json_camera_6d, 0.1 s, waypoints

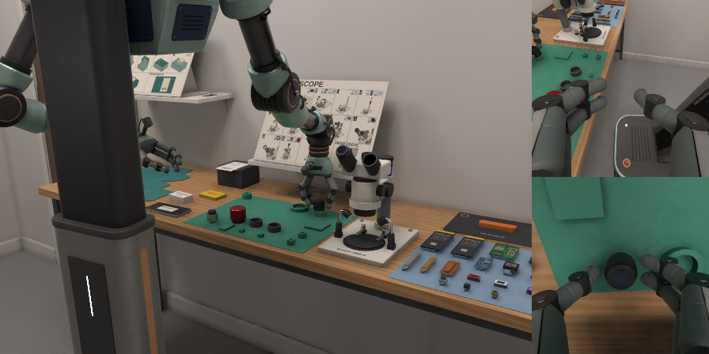R 162 77 1518, 4 96 28, -80 -14 58, 45, tips 0 -32 146, 12 31 146, -12 31 147. L -257 -28 1343, 79 54 -30, -49 25 -83, 30, tips 0 24 145, 12 -23 146, -12 -23 146. Base. Camera 532, -3 -96 -27
{"right": {"position": [0.162, 0.077, 1.518], "rotation": [-0.595, 0.242, -0.767, -0.803, -0.135, 0.580], "gripper": 0.045, "thumb": [0.000, -0.032, 0.146], "index": [0.012, 0.031, 0.146], "middle": [-0.012, 0.031, 0.147]}, "left": {"position": [-0.257, -0.028, 1.343], "rotation": [0.377, -0.802, -0.464, -0.489, 0.253, -0.835], "gripper": 0.030, "thumb": [0.000, 0.024, 0.145], "index": [0.012, -0.023, 0.146], "middle": [-0.012, -0.023, 0.146]}, "base": [0.000, 0.000, 0.000]}

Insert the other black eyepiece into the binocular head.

{"right": {"position": [0.163, 0.082, 1.519], "rotation": [-0.588, 0.246, -0.771, -0.808, -0.131, 0.574], "gripper": 0.046, "thumb": [0.000, -0.032, 0.146], "index": [0.012, 0.031, 0.146], "middle": [-0.012, 0.031, 0.147]}, "left": {"position": [-0.257, -0.028, 1.343], "rotation": [0.370, -0.807, -0.460, -0.490, 0.251, -0.835], "gripper": 0.030, "thumb": [0.000, 0.024, 0.145], "index": [0.012, -0.023, 0.147], "middle": [-0.012, -0.023, 0.147]}, "base": [0.000, 0.000, 0.000]}
